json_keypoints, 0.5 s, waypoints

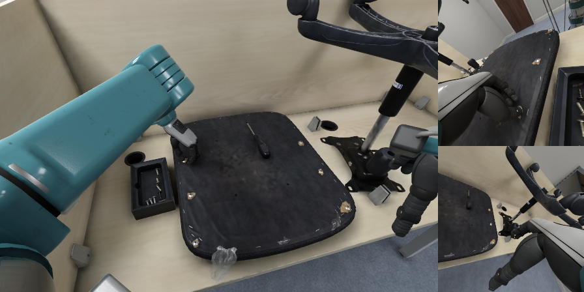R 426 -85 345, 0 0 -100, 100 0 0, 96, tips 15 -12 123, 21 106 124, 4 106 125. L 507 380 87, 0 0 -100, -18 98 0, 13, tips 18 -32 124, 24 -61 125, 6 -60 125. Camera 146 42 596, 63 37 -68, 51 -86 0
{"right": {"points": [425.8, -85.5, 465.4, 367.9, -85.5, 345.3, 483.9, -85.4, 345.4], "thumb": [15.0, -12.0, 123.1], "index": [21.2, 105.6, 124.3], "middle": [4.0, 106.3, 125.3]}, "left": {"points": [507.8, 380.0, 207.3, 504.3, 396.9, 87.4, 510.2, 363.9, 87.2], "thumb": [17.7, -32.0, 124.4], "index": [23.9, -60.7, 125.5], "middle": [6.3, -60.3, 125.2]}}

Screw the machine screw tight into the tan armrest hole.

{"right": {"points": [426.7, -85.2, 465.0, 368.7, -85.2, 345.0, 484.7, -85.2, 345.0]}, "left": {"points": [514.8, 380.3, 205.4, 511.8, 396.1, 85.4, 517.4, 364.5, 85.4], "thumb": [13.9, -33.6, 124.3], "index": [23.5, -59.8, 125.0], "middle": [6.4, -59.4, 124.4]}}
